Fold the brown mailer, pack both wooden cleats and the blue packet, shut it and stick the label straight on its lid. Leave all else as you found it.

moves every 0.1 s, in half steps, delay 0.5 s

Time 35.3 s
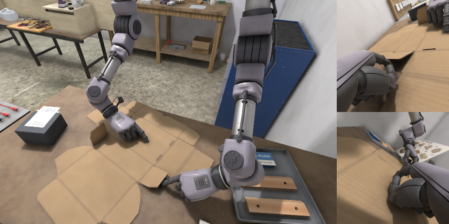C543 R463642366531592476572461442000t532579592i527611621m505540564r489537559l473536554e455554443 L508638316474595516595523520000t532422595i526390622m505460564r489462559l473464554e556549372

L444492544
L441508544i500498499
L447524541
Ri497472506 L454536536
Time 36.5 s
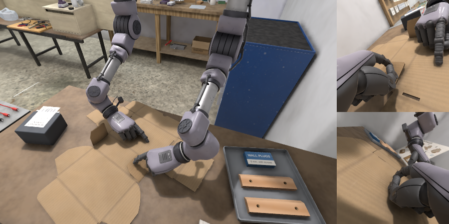C543 R463642366532592476571460442000t532579592i527611621m505540564r489537559l473536554e455554443 L484637333474595516595523520000t532422595i527389621m505460564r489462559l473464554e544554392

hold
Rt500491509i497471505 L499508504i499506503
Li499507503
Li499508503
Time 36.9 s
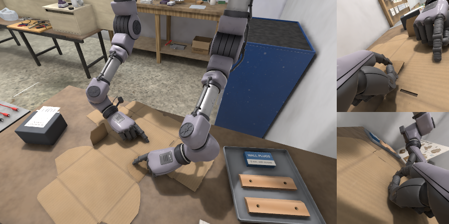C543 R463642366532592476571460443000t532579592i527611621m505540564r489537559l473536554e455554443 L484638333472595516595525520000t532422595i527385619m505460564r489462559l473464554e544554390

Li499509504
L497498506i499509504
L493480507i499510504
L495460509i499509503
L503444508i499505502
L514434508i500503501
Ri497470505 L521430509i500499499
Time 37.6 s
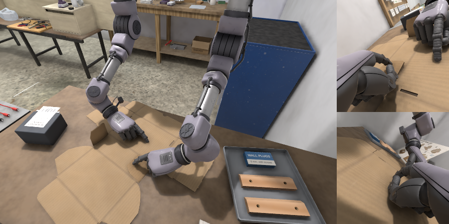C543 R463642366532592476571460443000t532579592i526611621m505540564r489537559l473536554e455554443 L484638333472595515595525520000t532422595i527386620m505460564r489462559l473464554e544554390

L533448529499508496500i501495498
L548486563496520490500i501494498
L560514591493530485500
L561522598491532483500i500498499
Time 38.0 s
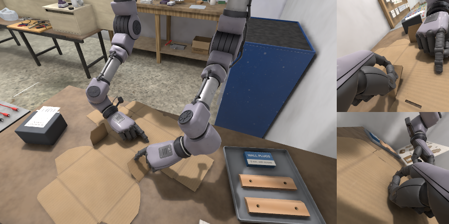C543 R463642366532592476571460443000t533579592i526611621m505540564r489537559l473536554e455554443 L484629334474595515595523520000t532422595i526396624m505460564r489462559l473464554e545554396

Rt500492508 L557522596490532485500
L561524601490532485500
L560524599488530486500
L561524601487530488500
